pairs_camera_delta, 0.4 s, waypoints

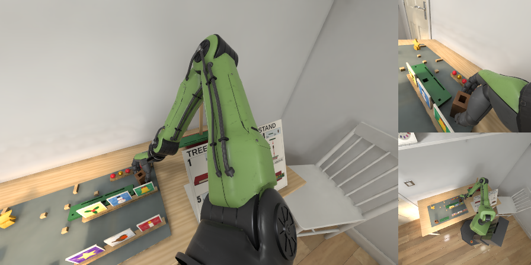R -239 178 556, -20 90 39, -78 -39 49, 51, tips 15 14 124, 24 79 126, 6 80 125, -10 40 66. Base. Head -60 39. Camera 557, 0 -78 -63

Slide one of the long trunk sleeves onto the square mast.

position x=-1 y=+0 z=+0 rotation rx=+0.1 ry=-0.1 rz=+0.0 grip=-10 thumb thumb_x=+0 thumb_y=+6 thumb_z=+0 index index_x=+0 index_y=-5 index_z=+0 middle middle_x=+0 middle_y=-5 middle_z=+0 ring ring_x=+0 ring_y=+0 ring_z=+0 | base forward=+0 left=+0 turn_left=+0.0 | head pan=+0.1 tilt=+0.0
